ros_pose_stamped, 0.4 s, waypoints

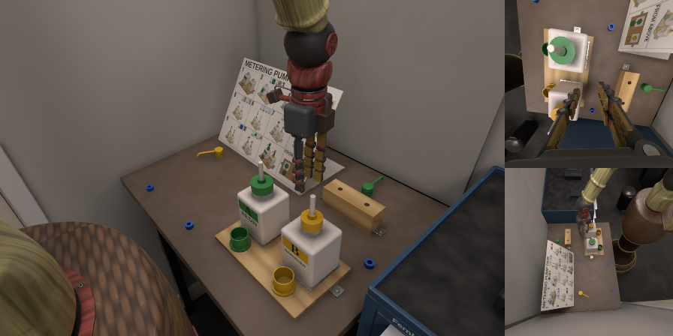R 530 199 180, 0 -1 -100, 94 34 -1, 39. Base. Camera 193 -232 610, 36 72 -59, 87 -49 -8
pose: {position: {x: 0.5302, y: 0.1986, z: 0.1797}, orientation: {x: 0.573, y: 0.820, z: -0.004, w: 0.001}}
gripper: {position: 0.0387}
base: {forward: 0.0000, left: 0.0000, turn_left: 0.000}

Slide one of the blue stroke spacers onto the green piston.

pose: {position: {x: 0.5489, y: 0.2658, z: 0.1580}, orientation: {x: 0.306, y: 0.952, z: 0.000, w: 0.001}}
base: {forward: 0.0005, left: 0.0001, turn_left: 0.000}
